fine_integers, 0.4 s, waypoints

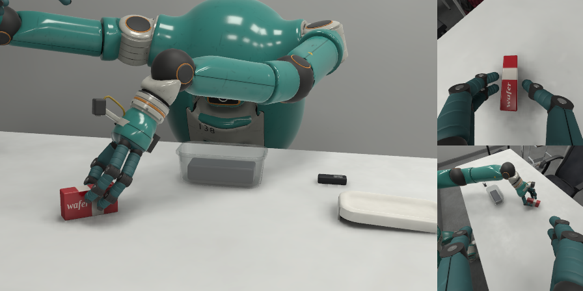R 531 -309 309, 29 68 -68, 90 -43 -3, 126, tips 0 -75 146, 12 74 147, -12 74 147. L 774 -115 33, 47 -43 -77, -79 -59 -15, 39, tips 0 29 146, 12 -27 147, -12 -27 147. Camera 1633 208 375, -95 -14 -28, -15 99 2
53077,-30856,30935,-21394,-13310,-9132,12610,0,-7488,14559,1152,7361,14675,-1152,7361,14675,77380,-11452,3326,24693,-13265,9839,3870,0,2916,14556,1152,-2664,14674,-1151,-2665,14674

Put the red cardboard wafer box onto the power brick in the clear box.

53078,-30860,30930,-21393,-13309,-9133,12610,0,-7487,14560,1152,7360,14675,-1152,7360,14675,77615,-11728,2871,24696,-13273,9847,2415,0,2115,14552,1151,-1882,14673,-1151,-1882,14673
